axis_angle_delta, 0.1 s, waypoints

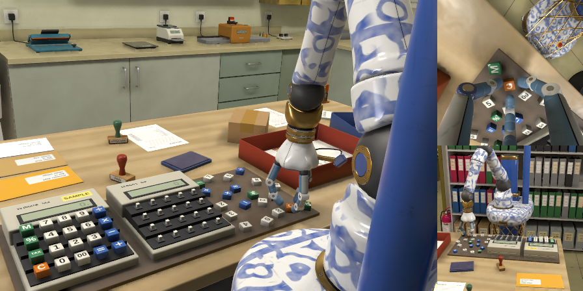R 408 -145 33, 0 0 -100, -27 96 0, 31, tips 0 -23 146, 21 11 147, -21 11 147. Base. Camera -241 437 487, 80 -48 -36, -49 -87 6

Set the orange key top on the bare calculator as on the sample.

position: 0.0 0.0 -0.6; rotation: 0.12 -0.04 -0.99 0.8; gripper: 2.2; thumb: 0.0 0.5 0.0; index: -0.4 -0.2 0.0; middle: 0.4 -0.2 0.0
base: 0.0 0.0 0.0
